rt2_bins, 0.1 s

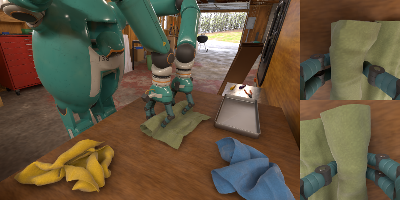R 421 -56 821, 0 0 -100, -98 18 0, 29, tips 0 -22 144, 12 23 145, -12 23 145. L 447 77 821, 1 0 -100, 98 -17 1, 28, tips 0 21 143, 12 -23 145, -12 -24 145. Base. Camera 655 -511 1138, -47 78 -41, 85 53 3

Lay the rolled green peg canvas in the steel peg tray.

0 128 128 128 128 129 128 228 128 127 128 128 129 128 128 129 129 127 128 128 128 128 128 228 128 130 129 128 127 128 128 127 128 128 128 128
